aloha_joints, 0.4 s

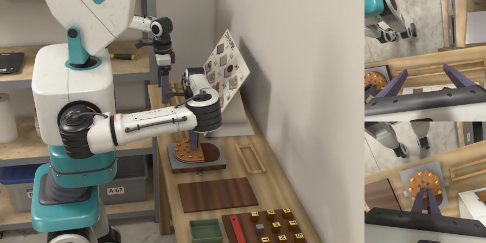R joints 97 6 -100 92 -83 81 -68, 405 41 59, 0 0 -100, 46 89 0, 12. L joints 109 75 -99 127 100 -95 49, 344 315 127, 0 0 -100, 5 100 0, 120. Torso joints 384. Base. Camera 102 -1215 957, 17 83 -53, 98 -20 0
[1.906, 1.315, -1.726, 2.211, 1.742, -1.656, 0.847, 0.94, 1.699, 0.098, -1.746, 1.600, -1.446, 1.407, -1.187, 0.10, 0.384, 0.000, 0.000, 0.000]

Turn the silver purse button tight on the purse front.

[1.906, 1.315, -1.726, 2.212, 1.742, -1.655, 0.847, 0.94, 1.719, 0.095, -1.769, 1.599, -1.424, 1.386, -0.330, 0.00, 0.384, 0.000, 0.000, 0.000]
